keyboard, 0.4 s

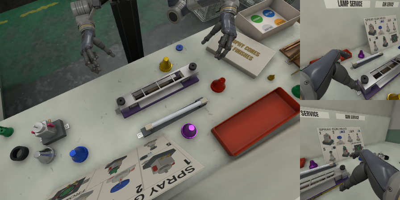R -212 498 393, 57 67 -47, -33 -34 -88, 96, tips 15 -12 123, 24 105 124, 6 106 125, -10 40 66, -22 39 60. L 229 509 452, -47 79 -39, -29 28 91, 96, tips 15 12 123, 24 -105 124, 6 -106 125, -10 -41 66, -22 -39 60. Base. Camera 697, -5 92 40, 100 5 0

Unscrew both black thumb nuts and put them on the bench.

R> a1 L> a1 B 60 -22 1.1
